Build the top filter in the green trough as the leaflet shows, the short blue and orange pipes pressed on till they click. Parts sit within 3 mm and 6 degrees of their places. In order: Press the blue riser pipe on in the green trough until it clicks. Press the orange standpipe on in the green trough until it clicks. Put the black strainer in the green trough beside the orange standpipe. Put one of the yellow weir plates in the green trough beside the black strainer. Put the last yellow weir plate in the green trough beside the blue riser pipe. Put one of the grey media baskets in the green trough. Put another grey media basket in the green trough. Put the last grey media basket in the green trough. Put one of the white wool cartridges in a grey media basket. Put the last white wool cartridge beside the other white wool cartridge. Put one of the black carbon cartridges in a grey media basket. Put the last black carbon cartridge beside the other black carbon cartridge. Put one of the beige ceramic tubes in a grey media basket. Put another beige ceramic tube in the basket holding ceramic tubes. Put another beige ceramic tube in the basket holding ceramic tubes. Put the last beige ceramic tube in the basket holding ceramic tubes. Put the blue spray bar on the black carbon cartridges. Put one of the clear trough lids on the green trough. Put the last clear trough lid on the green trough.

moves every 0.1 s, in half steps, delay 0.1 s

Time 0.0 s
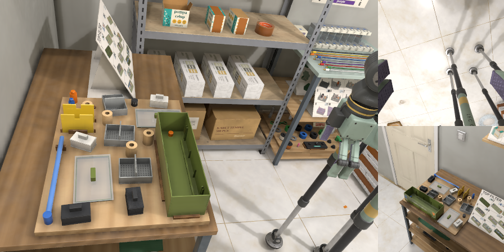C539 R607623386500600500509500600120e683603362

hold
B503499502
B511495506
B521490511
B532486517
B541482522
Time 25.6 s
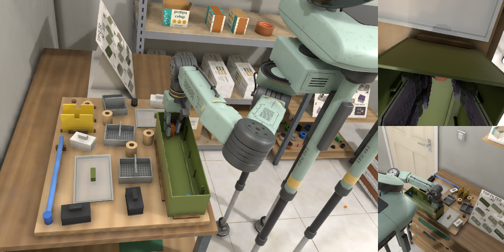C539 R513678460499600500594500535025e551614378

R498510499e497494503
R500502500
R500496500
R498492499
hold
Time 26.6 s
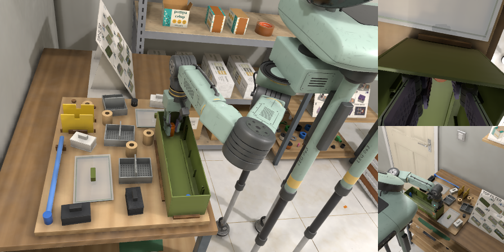C539 R513677460500600500594500535024e551612378

R500506500
hold
hold
R500502500500500500510
R500502500500500500507
hold
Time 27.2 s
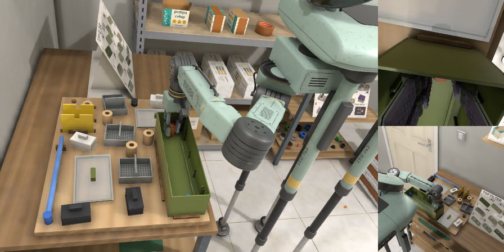C539 R513678460500600500594500535025e551613378

hold
R500486500
R500464500
R500442500
R500426500e511466506
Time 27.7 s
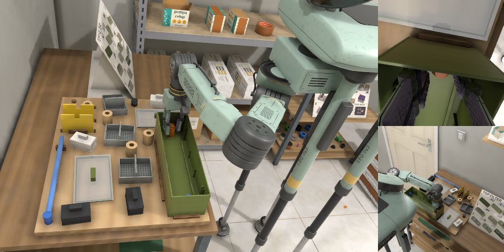C539 R513675460500600500594500535032e551612378

R497414503e510456509
R493408508e500458515
R477420524e474460527
R453448548e444462545
R437486564e419480556
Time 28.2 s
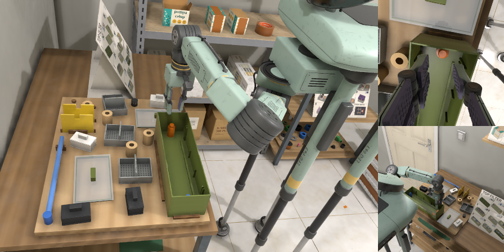C539 R511653463499600500594501535032e551601382

R431514572e400518556
R431532572e404530555
R432542568
R434546567
R434548567
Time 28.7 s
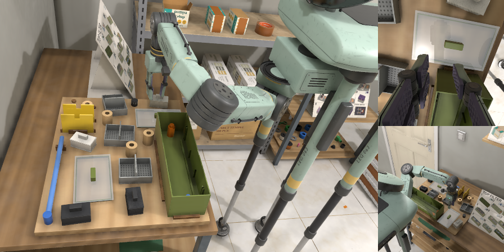C539 R493656481501600500594499535032e527603398

R437548566e442520561
R441544561e452516558
R453534548
R466524535
R481514519
